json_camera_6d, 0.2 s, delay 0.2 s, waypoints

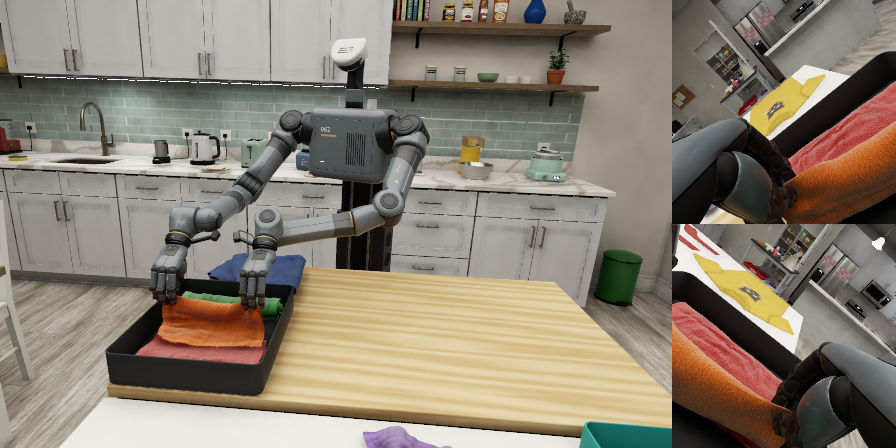R -415 188 1064, -5 100 8, -7 8 -99, 2, tips 15 41 121, 25 59 124, 6 60 125, -13 54 121. L -212 196 1040, -4 100 6, 7 -6 100, 0, tips 18 -43 121, 25 -60 125, 6 -59 124, -13 -55 121. Base. Camera 1388, 3 -96 -28
{"right": {"position": [-0.415, 0.188, 1.064], "rotation": [0.996, 0.053, -0.067, -0.071, 0.077, -0.994], "gripper": 0.002, "thumb": [0.015, 0.041, 0.121], "index": [0.025, 0.059, 0.124], "middle": [0.006, 0.060, 0.125], "ring": [-0.013, 0.054, 0.121]}, "left": {"position": [-0.212, 0.196, 1.040], "rotation": [-0.997, -0.042, 0.064, 0.066, -0.057, 0.996], "gripper": 0.000, "thumb": [0.018, -0.043, 0.121], "index": [0.025, -0.060, 0.125], "middle": [0.006, -0.059, 0.124], "ring": [-0.013, -0.055, 0.121]}, "base": [0.000, 0.000, 0.000]}

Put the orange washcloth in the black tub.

{"right": {"position": [-0.414, 0.203, 1.101], "rotation": [0.996, 0.052, -0.071, -0.078, 0.143, -0.987], "gripper": 0.000, "thumb": [0.018, 0.053, 0.117], "index": [0.024, 0.049, 0.121], "middle": [0.006, 0.057, 0.123], "ring": [-0.013, 0.055, 0.121]}, "left": {"position": [-0.210, 0.212, 1.078], "rotation": [-0.997, -0.047, 0.068, 0.074, -0.126, 0.989], "gripper": 0.000, "thumb": [0.019, -0.054, 0.116], "index": [0.024, -0.051, 0.121], "middle": [0.006, -0.057, 0.122], "ring": [-0.013, -0.056, 0.121]}, "base": [0.000, 0.000, -0.001]}
